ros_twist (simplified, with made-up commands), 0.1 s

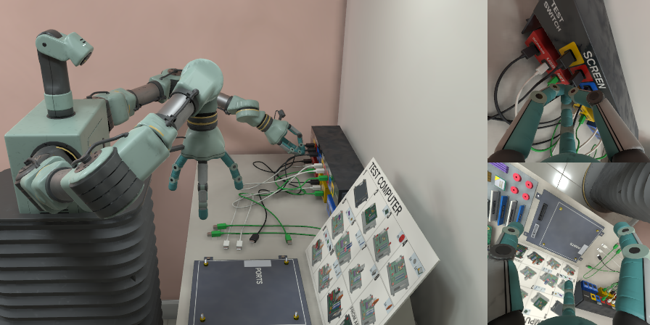R 387 -270 304, 0 0 -100, 0 100 0, 142, tips 0 -82 147, 71 41 147, -71 41 147. L 689 432 108, 81 1 -59, 59 0 81, 0, tips 0 -1 145, 5 -9 149, -5 -8 149. Base. Camera 445 -1233 805, 2 91 -41, 100 -3 0

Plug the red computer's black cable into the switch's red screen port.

right_twist: {linear: {x: 0.000, y: 0.000, z: 0.000}, angular: {x: 0.00, y: 0.00, z: 0.00}}
right_gripper: {position: 0.142}
right_thumb: {thumb_x: 0.000, thumb_y: 0.000, thumb_z: 0.000}
right_index: {index_x: 0.000, index_y: 0.000, index_z: 0.000}
right_middle: {middle_x: 0.000, middle_y: 0.000, middle_z: 0.000}
left_twist: {linear: {x: 0.020, y: -0.003, z: 0.003}, angular: {x: -0.01, y: 0.01, z: -0.03}}
left_gripper: {position: 0.040}
left_thumb: {thumb_x: 0.000, thumb_y: 0.000, thumb_z: 0.000}
left_index: {index_x: 0.000, index_y: 0.000, index_z: 0.000}
left_middle: {middle_x: 0.000, middle_y: 0.000, middle_z: 0.000}
cmd_vel: {linear: {x: 0.000, y: 0.000}, angular: {z: 0.00}}
